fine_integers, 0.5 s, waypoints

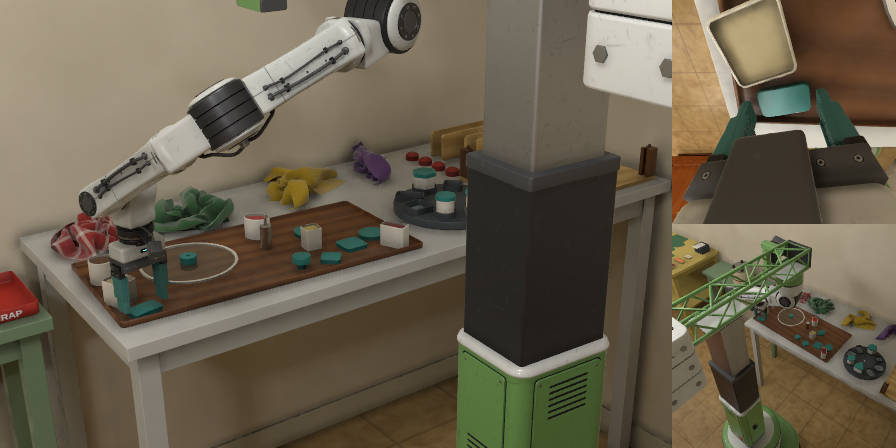R 513 431 33, 0 0 -100, 23 -97 0, 74. Base. Camera -1069 922 810, 80 -47 -37, -51 -86 -3
51282,43061,3342,31171,3699,16,7378,0,0,0

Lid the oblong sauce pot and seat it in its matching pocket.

51283,43066,2106,31166,3708,9,7377,15,19,0
